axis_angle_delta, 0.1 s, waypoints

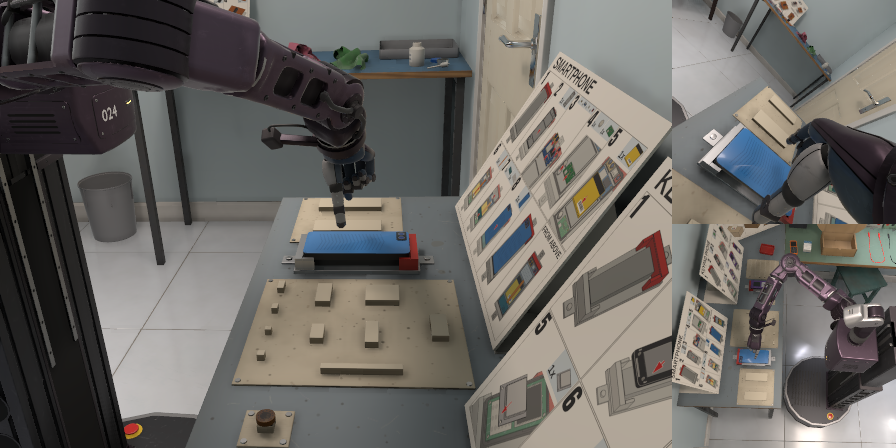R 448 -35 896, 8 -1 -100, 0 100 -1, 59, tips 12 -9 103, 12 87 104, 5 36 62, -8 34 56, -18 32 50. Base. Camera 547 -835 1234, -13 90 -41, 99 12 -4

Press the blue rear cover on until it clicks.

position: -4.8 -6.1 5.0; rotation: -0.02 -0.70 -0.72 14.1; gripper: 6.0; thumb: 0.0 -0.2 0.0; index: 0.0 0.1 0.0; middle: 0.0 0.0 0.0; ring: 0.0 0.0 -0.1; little: -0.1 0.0 -0.1
base: 0.0 0.0 0.0
